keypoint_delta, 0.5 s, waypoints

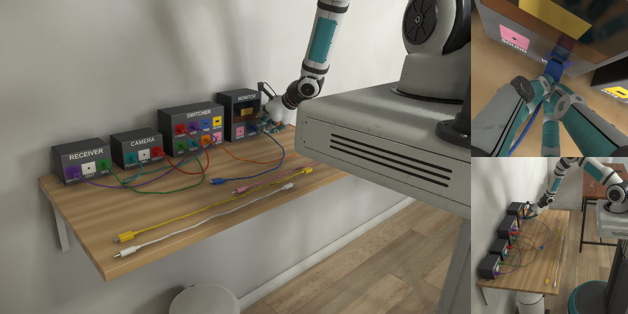R 92 365 1175, -52 70 50, 85 38 36, 5, tips 0 -6 148, 0 3 147, 5 11 147, -6 11 146, -9 -2 147. Base. Camera 1336, 0 38 93, 100 -1 0

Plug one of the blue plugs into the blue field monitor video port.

R494500507455479482541518519t500541460i451513438m472459444r526461448l547514442 B500500500
